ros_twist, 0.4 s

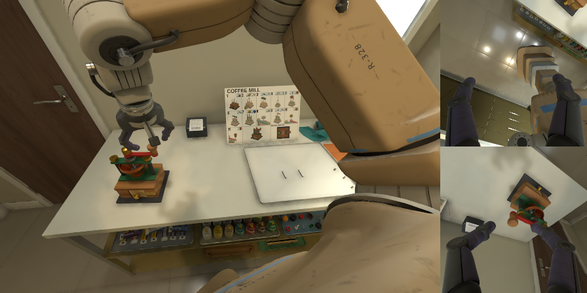R 470 -86 305, 39 -3 -92, 7 100 0, 59, tips 0 -38 145, 0 37 146. L 317 299 438, 0 0 -100, 0 -100 0, 126, tips 0 75 146, 0 -74 147. Base. Head -36 42. Camera 88 -48 586, 60 -44 -67, -58 -81 0

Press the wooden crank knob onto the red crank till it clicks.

finished: true
